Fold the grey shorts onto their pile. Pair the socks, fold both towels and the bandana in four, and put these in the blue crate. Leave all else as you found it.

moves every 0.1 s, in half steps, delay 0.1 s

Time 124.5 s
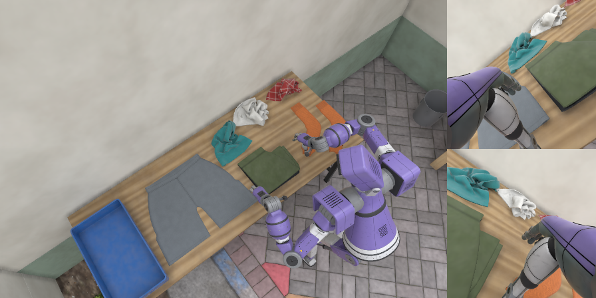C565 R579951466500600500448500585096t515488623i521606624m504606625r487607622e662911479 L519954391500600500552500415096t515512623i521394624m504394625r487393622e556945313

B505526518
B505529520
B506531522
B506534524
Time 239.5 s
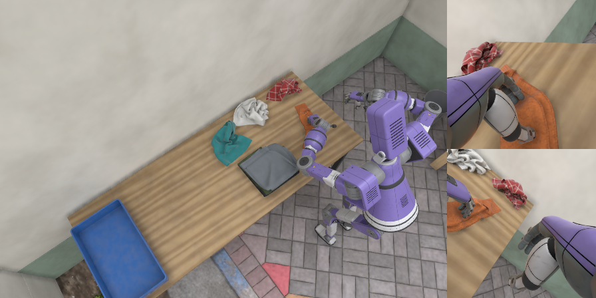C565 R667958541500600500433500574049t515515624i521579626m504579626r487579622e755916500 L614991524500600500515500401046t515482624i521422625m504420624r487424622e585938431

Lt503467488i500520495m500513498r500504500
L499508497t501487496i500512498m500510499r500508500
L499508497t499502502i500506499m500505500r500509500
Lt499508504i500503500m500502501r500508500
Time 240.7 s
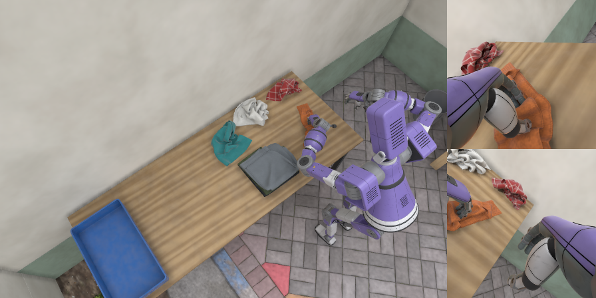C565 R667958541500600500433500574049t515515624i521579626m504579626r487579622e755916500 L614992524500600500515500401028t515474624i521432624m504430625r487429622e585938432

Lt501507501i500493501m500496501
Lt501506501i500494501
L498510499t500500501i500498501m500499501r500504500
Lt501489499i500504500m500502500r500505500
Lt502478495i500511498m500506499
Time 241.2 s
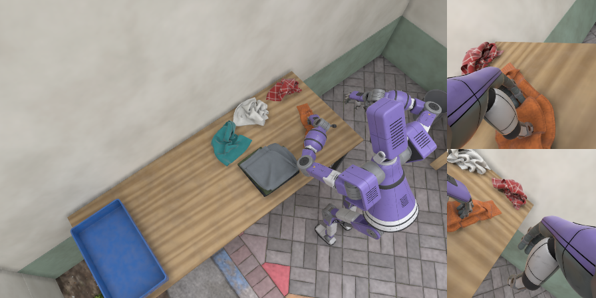C565 R667958541500600500433500574049t515515624i521579626m504579626r487579622e755916500 L614991524500600500515500401036t515479624i521428625m504427625r487428622e585938432

L497510498t503471491i500515496m500508498r500503500
Lt503472489i500517495m500510497r500503500
Lt501485494i500510497r500504500
L499508497t500495499i500506499m500504500r500504500
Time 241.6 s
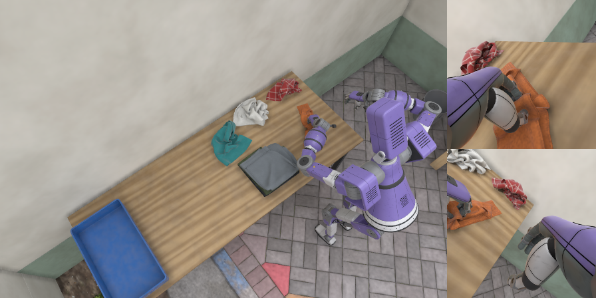C565 R667958541500600500433500574049t515515624i521579626m504579626r487579622e755916500 L614992524500600500515500401005t517456619i521438623m504435623r487433622e585938432

Lt499499501i499504500m500502501r500504500
L499510497t499503501i500502500m500501501
Lt499504502i500501501r500503500
Lt499504502m500501501
Lt499506502i500499501m500500501r500499500
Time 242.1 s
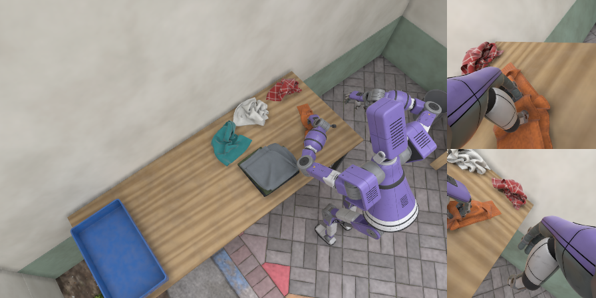C565 R667958541500600500433500574049t515515624i521579626m504579626r487579622e755916500 L614992524500600501515501401007t516460622i521439624m504437624r487439622e585938432

Lt499508502i500497501m500499501r500499500
Lt500499500i500501500m501500500r500502500
Lt501490497i500505498m500502499
Lt501485495i500507498m500504499
L499510497t502478491i499512496m500506498
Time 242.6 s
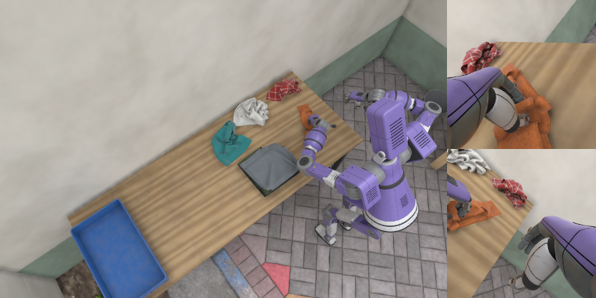C565 R667958541500600500433500574049t515515624i521579626m504579626r487579622e755916500 L614992524500600501515501401008t516462622i521440624m504437624r487440622e585938431

Lt503475487i499515495m500507498
Lt504472485i499517493m501508497
Lt504471484i499518493m501509497r500501499
Lr500502499
L498512496i500519493m500509497
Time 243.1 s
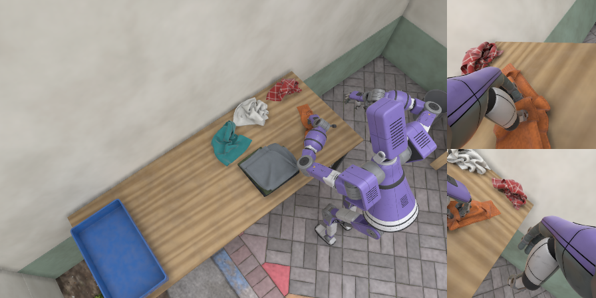C565 R667958541500600500433500574049t515515624i521579626m504579626r487579622e755916500 L614992524500600501515501401002t515457621i519441624m504439624r487441622e585938432

Lt505471483i501520492m500510496r500502500
L498510496t505470483r500502500
Lr500502500
hold
Li498520491m501510496r500502500
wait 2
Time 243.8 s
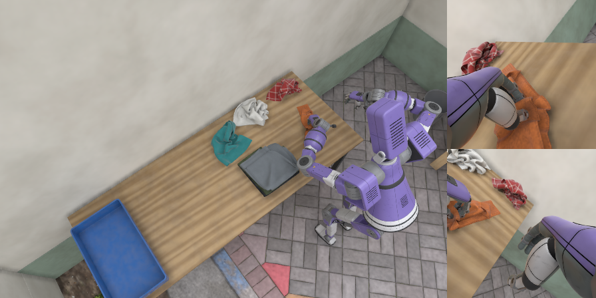C565 R667958541500600500433500574049t515515624i521579626m504579626r487579622e755916500 L614992524500600501515501401001t516457622i521441624m504440624r487443622e585938431

L499508497i500521491
L497492498
L498472499t504469482
L499448502t503469482m500511496
L499436502
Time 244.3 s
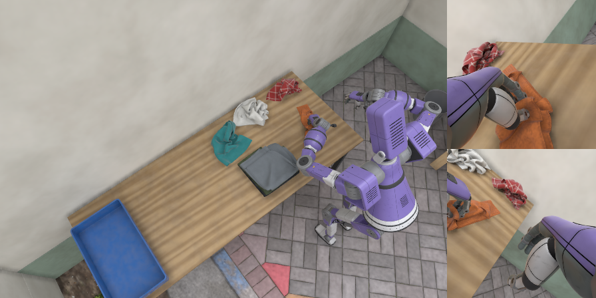C565 R667958541500600500433500574049t515515624i521579626m504579626r487579622e755916500 L614989524500600500516500401001t518457622i526442624m505440624r487444622e584938432

L500430500r500501500
L498422499497500501500t502468482
L495422497r500501500e482460512
L492422494e479460510
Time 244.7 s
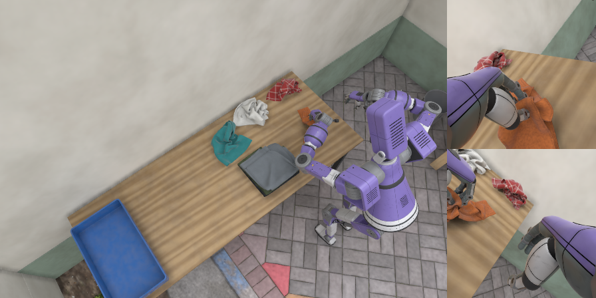C565 R667958541500600500433500574049t515515624i521579626m504579626r487579622e755916500 L614974524500600499516499401001t518457622i526442624m504441625r487444622e581932434

L489424492e479464505
L487422491i494521491r500501500e482464505
L487426491m500511495e485464504
L484430491500502500500e483466500
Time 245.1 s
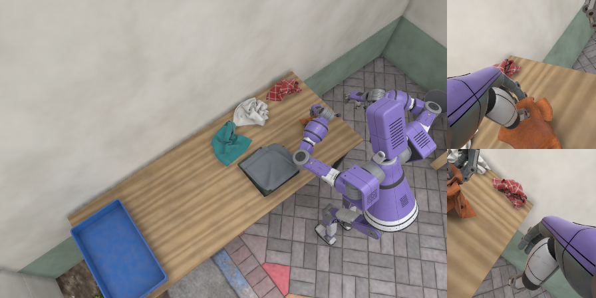C565 R667958541500600500433500574049t515515624i521579626m504579626r487579622e755916500 L612957522500600499516499401001t518457622i526441625m504440625r487445622e577924435

L481434489500504500500t503467481m501511495
L476434486500504500500i495522490
L471436482498506499500m501511495r500501500
L465436480498506499500
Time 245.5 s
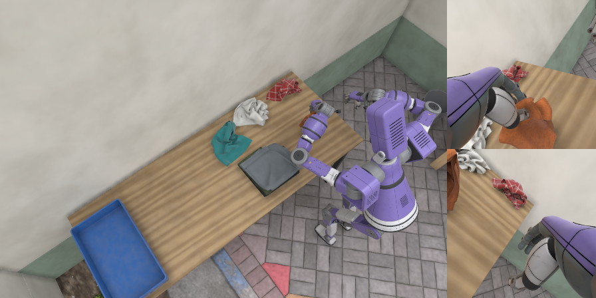C565 R667958541500600500433500574049t515515624i521579626m504579626r487579622e755916500 L607942520500600499513499401001t518457623i525441625m504441625r487445622e573917434

L460436480500506500500m500512495
L457440478500506500500i493521491
L452442474500506500500
L449444475500506500500i495522490r500501499
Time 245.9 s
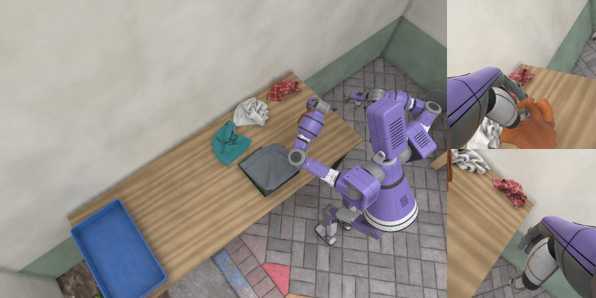C565 R667958541500600500433500574049t515515624i521579626m504579626r487579622e755916500 L599928515500600499509499400001t518457623i525442625m503442625r487446622e568910431

L451452476498506499500t505467481i501524489
L457462478498504499500t505467481
L468472483500504500500e485480480
L476480488i499525489
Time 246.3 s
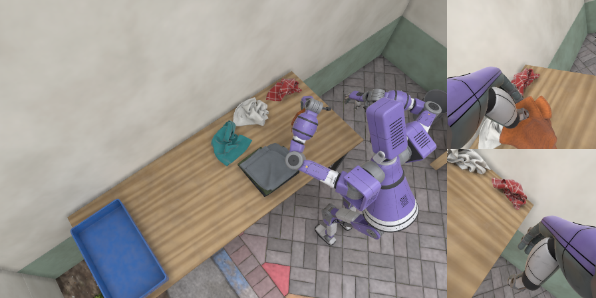C565 R667958541500600500433500574049t515515624i521579626m504579626r487579622e755916500 L589918510501600499505499400000t517456622i520440626m503443625r487447621e563905426

L487490494m501511495
hold
hold
Lr500501500
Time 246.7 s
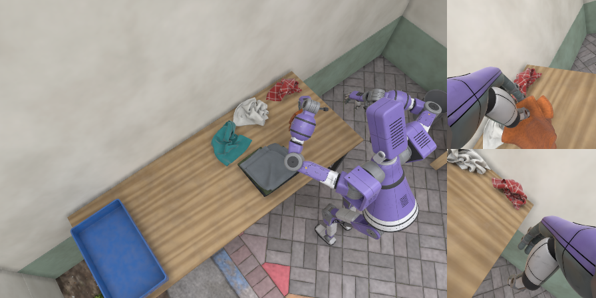C565 R667958541500600500433500574049t515515624i521579626m504579626r487579622e755916500 L585915508500600499504499400000t519456623i523440626m503443625r487447621e562903424

Lt502466480
hold
hold
hold
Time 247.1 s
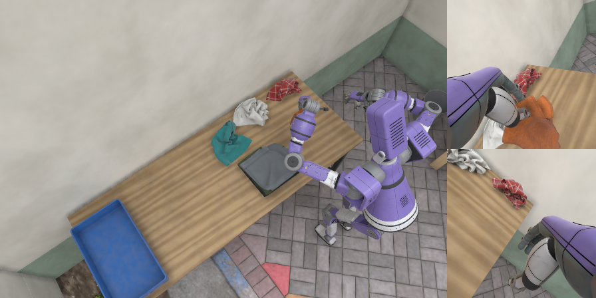C565 R667958541500600500433500574049t515515624i521579626m504579626r487579622e755916500 L586915508500600499504499400000t519456623i523440626m503443625r487448621e562903424

hold
hold
hold
hold
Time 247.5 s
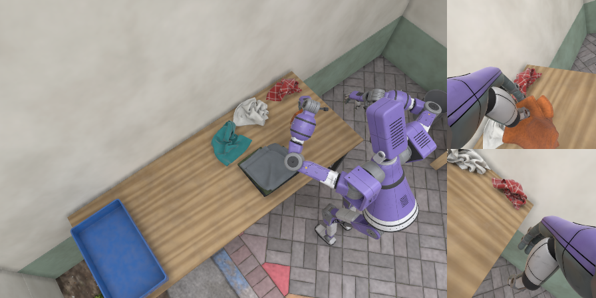C565 R667958541500600500433500574049t515515624i521579626m504579626r487579622e755916500 L586915508500600499504499400000t519456623i523440626m503443625r487448621e562903424

hold
hold
hold
hold
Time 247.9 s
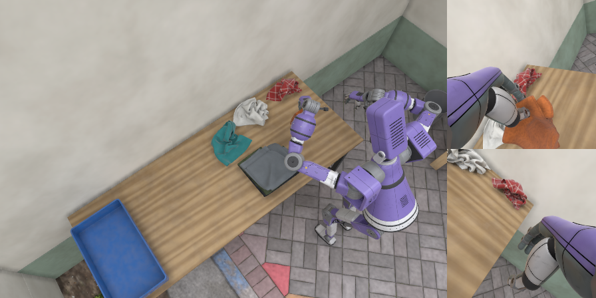C565 R667958541500600500433500574049t515515624i521579626m504579626r487579622e755916500 L586915508500600499504499400000t519456623i523440626m503443625r487448621e562903424

hold
hold
hold
hold
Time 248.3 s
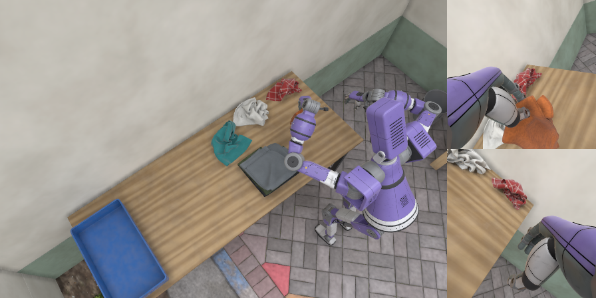C565 R667958541500600500433500574049t515515624i521579626m504579626r487579622e755916500 L586915508500600499504499400000t519456623i523440626m503443625r487448621e562903424

hold
hold
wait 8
B500502500
B500504500
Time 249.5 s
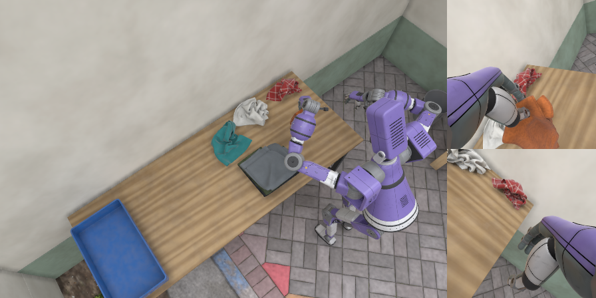C565 R667958541500600500433500574049t515515624i521579626m504579626r487579622e755916500 L586915508500600499504499400000t519456623i523440626m503443625r487448621e562903424

B500506500
B500507500
B500508500
B500509500
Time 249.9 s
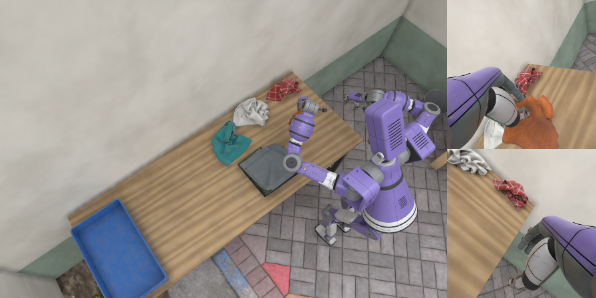C565 R665958539500600500433500574049t515515624i521579626m504579626r487579622e753916498 L583915506500600499504499400000t519456623i523440626m503443625r487448621e560903422

B500510500
B500510500
B501510500
B501510500
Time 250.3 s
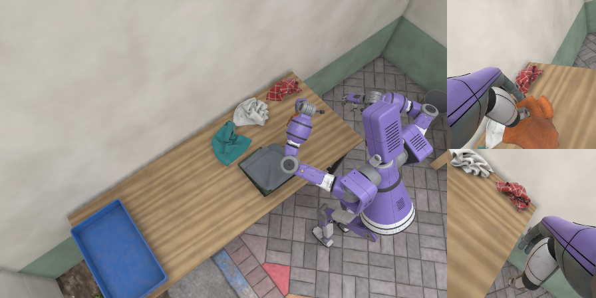C565 R661958536500600500433500574049t515515624i521579626m504579626r487579622e750916496 L580915504500600499504499400000t519456623i523440626m503443625r487448621e557903420

L499500502 B500510500
B500509500
B500508500
B500507501
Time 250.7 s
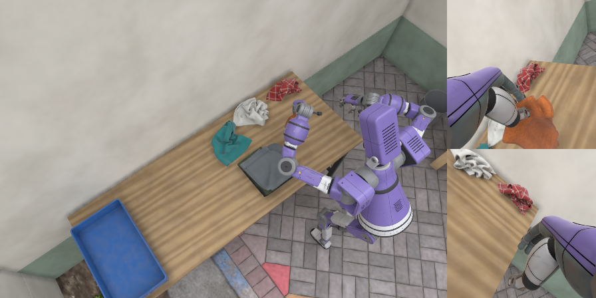C565 R658958534500600500433500574049t515515624i521579626m504579626r487579622e747916494 L576915501500600499504499400000t519456623i523440626m503443625r487448621e553903417

B500506501
B500505500
B500504499
hold
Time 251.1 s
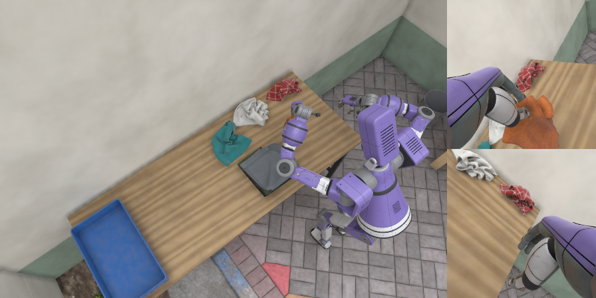C565 R656958533500600500433500574049t515515624i521579626m504579626r487579622e744916492 L574915500500600499504499400000t519456623i523440626m503443625r487448621e551903416

hold
B500501501
B500503501
B500505500
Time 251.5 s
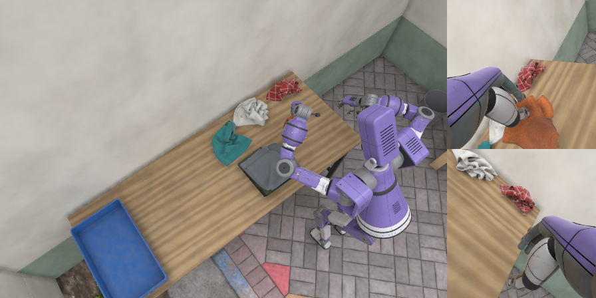C565 R656958532500600500433500574049t515515624i521579626m504579626r487579622e744916492 L574915500500600499504499400000t519456623i523440626m503443625r487448621e551903415

B500507500
B500509500
B500510500
B501511500
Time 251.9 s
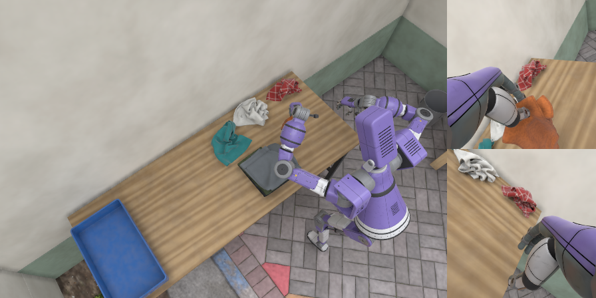C565 R653958530500600500433500574049t515515624i521579626m504579626r487579622e741916490 L571915498500600499504499400000t519456623i523440626m503443625r487448621e548903413

B501513500
B500515500
B500516500
B500517500
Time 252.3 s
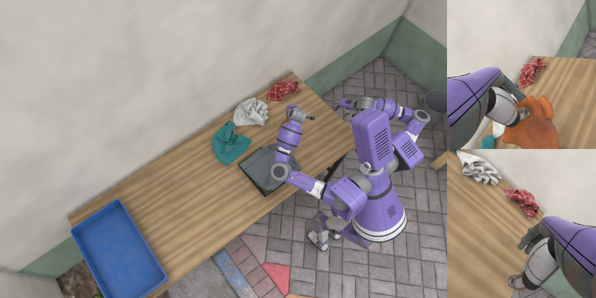C565 R648958527500600500433500574049t515515624i521579626m504579626r487579622e737916487 L567915494500600499504499400000t519456623i523440626m503443625r487448621e544903410

B500519500
B500521500
B501522500
B501523501
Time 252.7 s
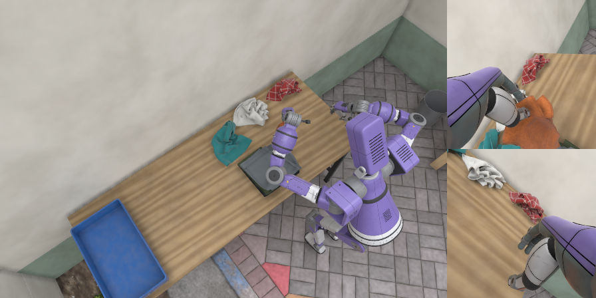C565 R641958522500600500433500574049t515515624i521579626m504579626r487579622e731916482 L560915489500600499504499400000t519456623i523440626m503443625r487448621e537903405

B501525501
B500526500
B500527500
B500528500
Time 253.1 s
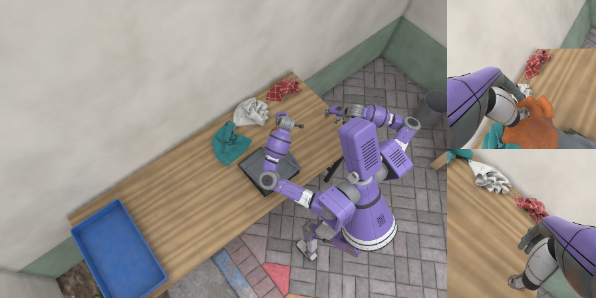C565 R632958516500600500433500574049t515515624i521579626m504579626r487579622e722916476 L551915483500600499504499400000t519456623i523440626m503443625r487448621e529903399

B501530500
B501531500
B501532501
B500532501
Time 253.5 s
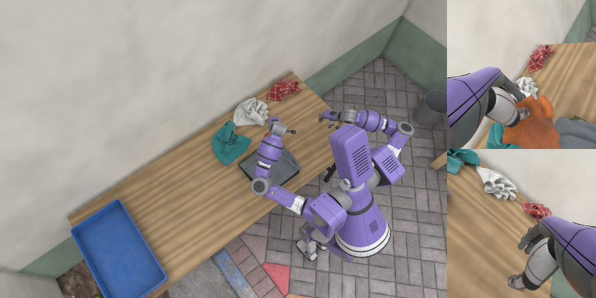C565 R622958508500600500433500574049t515515624i521579626m504579626r487579622e711916468 L540915475500600499504499400000t519456623i523440626m503443625r487448621e518903391

R500500500 B500533500
B501534500
B501536500
B501537500
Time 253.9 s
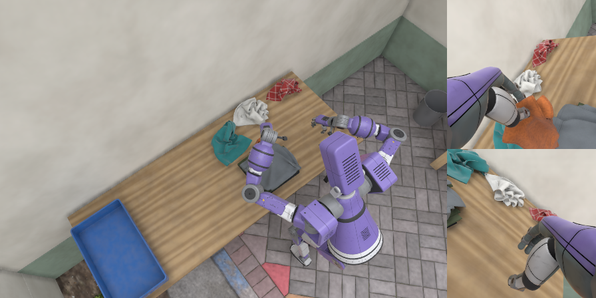C565 R610958499500600500433500574049t515515624i521579626m504579626r487579622e700916460 L528915466500600499504499400000t519456623i523440626m503443625r487448621e507903383

B501537500
B500538501
B500538501
B501539500
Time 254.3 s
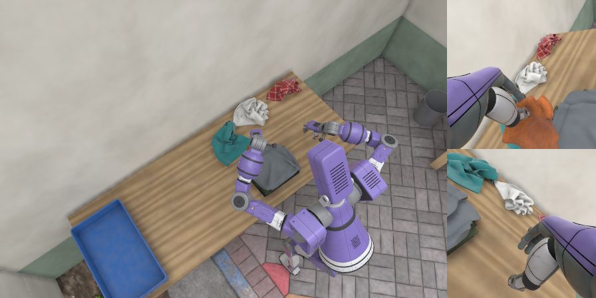C565 R596958489500600500433500574049t515515624i521579626m504579626r487579622e687916450 L515915456500600499504499400000t519456623i523440626m503443625r487448621e494903373

B501540500
B501540501
B501540501
B501540500
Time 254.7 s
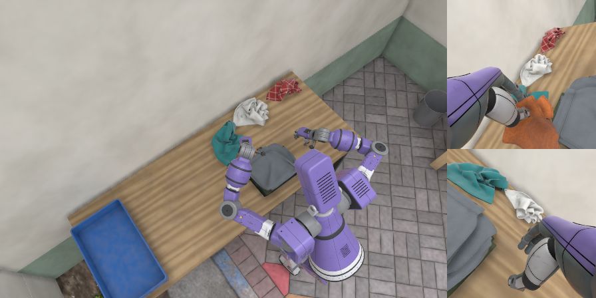C565 R582958479500600500433500574049t515515624i521579626m504579626r487579622e672916440 L501915446500600499504499400000t519456623i523440626m503443625r487448621e480903362

B500540500
B500542500
B501541501
B501541501
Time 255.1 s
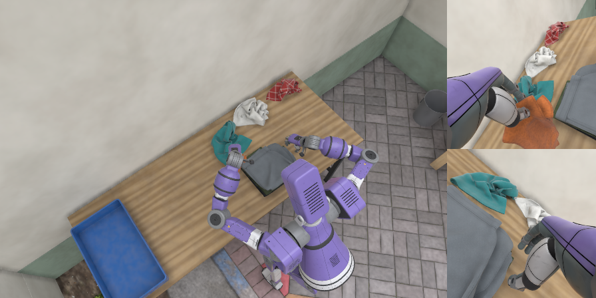C565 R568958468500600500433500574049t515515624i521579626m504579626r487579622e658916429 L487915435500600499504499400000t519456623i523440626m503443625r487448621e466903352

B501541500
B501541500
B501540500
B500541501
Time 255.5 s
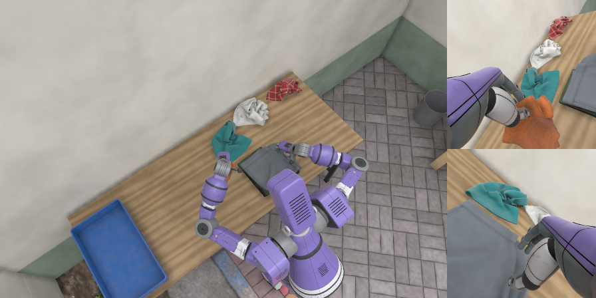C565 R553958458500600500432500574049t515515624i521579626m504579626r487579622e644916419 L472915424500600499505499400000t519456623i523440626m503443625r487448621e451903341

B500541501
B501540500
B501540500
B501539500
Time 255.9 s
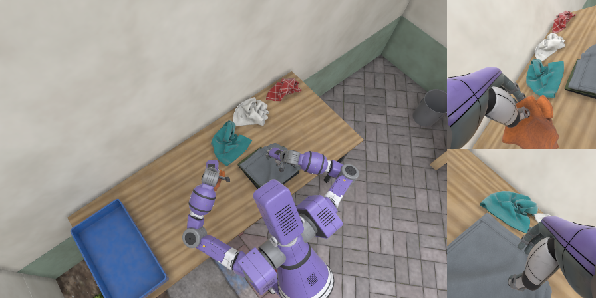C565 R539958447500600500432500574049t515515624i521579626m504579626r487579622e629916408 L458915413500600499505499400000t519456623i523440626m503443625r487448621e437903330

B501539501
B501538501
B500537500
B500537500
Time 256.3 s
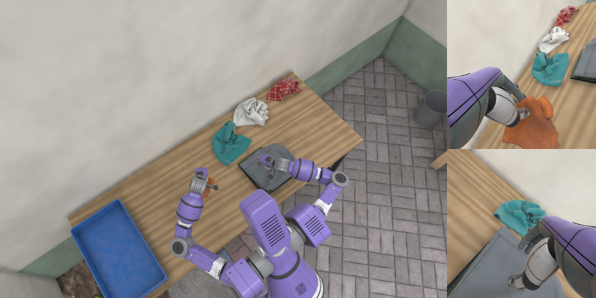C565 R525958437500600500432500574049t515515624i521579626m504579626r487579622e615916398 L444915403500600499505499400000t519456623i523440626m503443625r487448621e423903320

B501536500
B501535500
B501535500
B500534501
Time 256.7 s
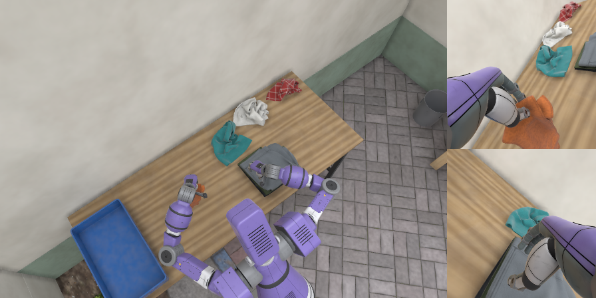C565 R513958428500600500432500574049t515515624i521579626m504579626r487579622e603916389 L432915394500600499505499400000t519456623i523440626m503443625r487448621e411903310

B500533501
B501531500
B501530500
B500529500
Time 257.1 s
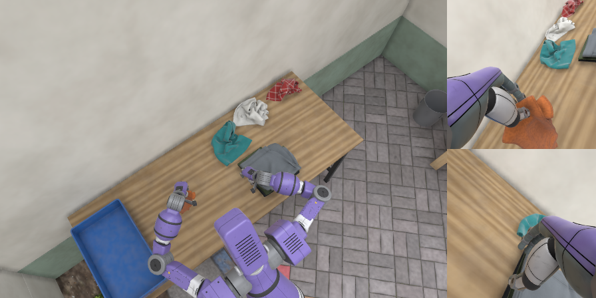C565 R501958419500600500432500573049t515515624i521579626m504579626r487579622e591916380 L420915385500600499505499400000t519456623i523440626m503443625r487448621e399903301

B500528500
B501526500
B501526501
B500524501
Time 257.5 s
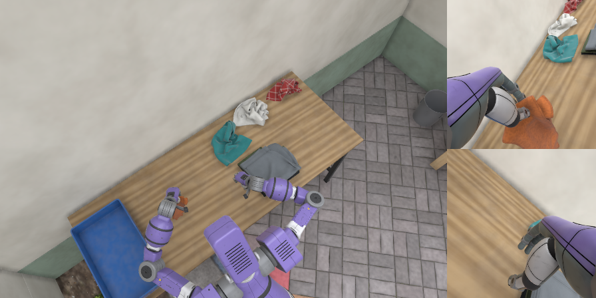C565 R492958412500600500432500573049t515515624i521579626m504579626r487579622e581916373 L411915378500600499505499400000t519456623i523440626m503443625r487448621e389903294

B500523500
B500521500
B501520500
B501519500
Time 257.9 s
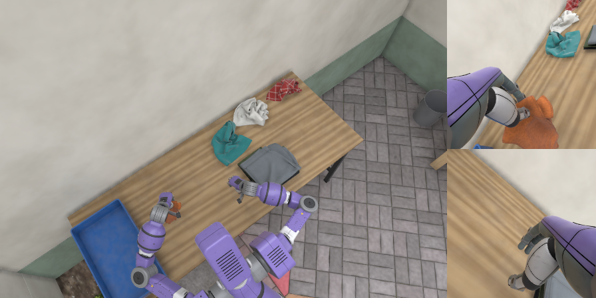C565 R484958406500600500432500573049t515515624i521579626m504579626r487579622e573916367 L403915372500600499505499400000t519456623i523440626m503443625r487448621e381903288

B500518500
B500516500
B500514500
B500513500
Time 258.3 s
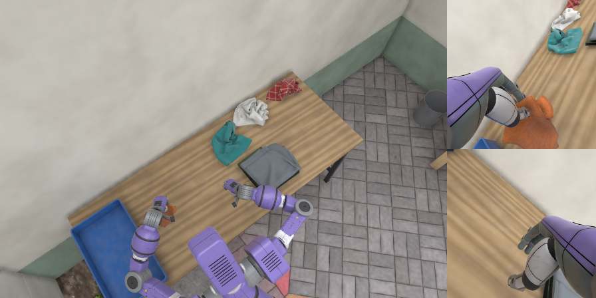C565 R478958401500600500432500573049t515515624i521579626m504579626r487579622e567916362 L397915367500600499505499400000t519456623i523440626m503443625r487448621e375903283

B500511501
B501509501
B500508500
B500506499
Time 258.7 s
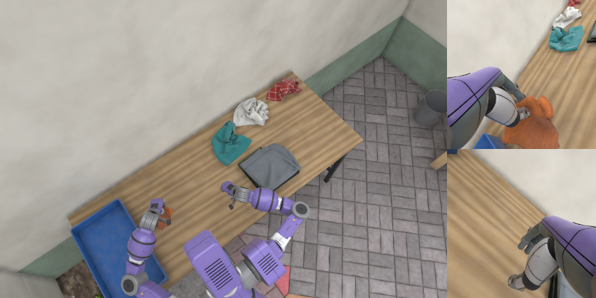C565 R474958399500600500432500573049t515515624i521579626m504579626r487579622e563916359 L393915365500600499505499400000t519456623i523440626m503443625r487448621e371903280

B500504500
B500503500
hold
hold
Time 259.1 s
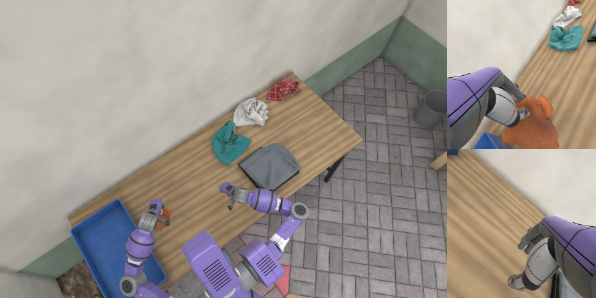C565 R473958398500600500432500573049t515515624i521579626m504579626r487579622e561916358 L392915364500600499505499400000t519456623i523440626m503443625r487448621e370903279

hold
hold
E502500
E518500
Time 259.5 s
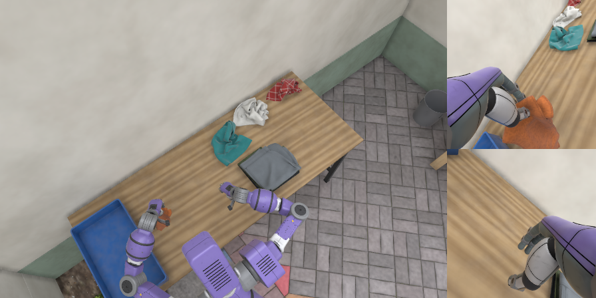C565 R473958398500600500432500573049t515515624i521579626m504579626r487579622e562916358 L392915364500600499505499400000t519456623i523440626m503443625r487448621e370903279

E546500
E572500
E583500
E571500
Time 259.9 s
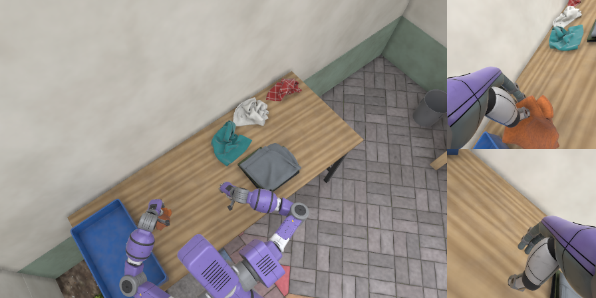C565 R473958398500600500432500573049t515515624i521579626m504579626r487579622e561916358 L392915364500600499505499400000t519456623i523440626m503443625r487448621e370903279

hold
hold
hold
hold
